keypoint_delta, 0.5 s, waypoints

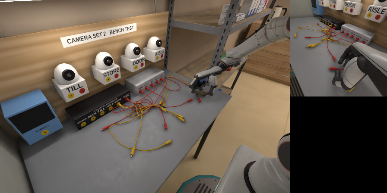R 336 518 653, -13 90 -42, -95 0 30, 12, tips 24 43 154, 25 91 157, 9 61 105, -14 57 94, -30 56 85. Base. Camera 1344, 0 63 78, 100 0 0

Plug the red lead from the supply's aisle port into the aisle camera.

R492524484496500501504500499t500500500i500500500m500501500r500500500l500500500 B500500500
